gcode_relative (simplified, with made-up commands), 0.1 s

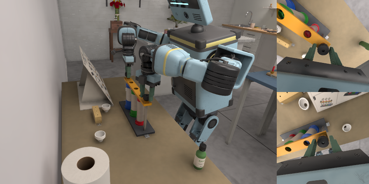R 401 -110 1100, -1 0 -100, -11 -99 0, 44. L 397 191 1101, 0 0 -100, -44 90 0, 43. Base. Camera 706 910 1513, -31 -84 -45, -94 33 4

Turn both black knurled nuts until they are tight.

T1 G91 G1 X0.5 Y-0.1 Z0.5 A0.1 B0.2 C11.7 S43.7
T2 G91 G1 X0.6 Y0.0 Z-0.3 A0.0 B0.0 C11.8 S43.1
